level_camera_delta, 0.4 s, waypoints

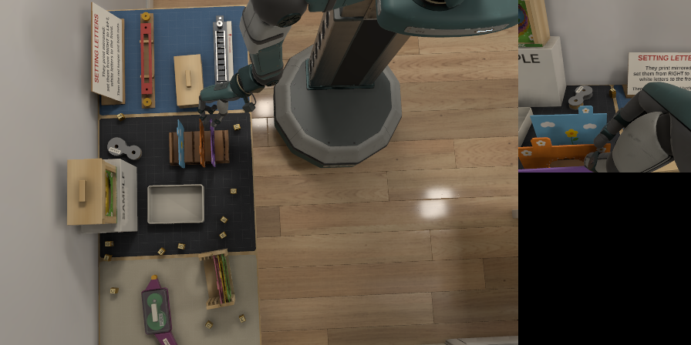R -126 1256 291, -21 79 -58, -94 1 35, 2, tips 15 35 124, 16 59 126, 6 43 74. Base. Camera 1398, 1 99 12, 100 -1 0

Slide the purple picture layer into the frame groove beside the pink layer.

R500520499500500500498t500506500i501491499m500500500 B500500500
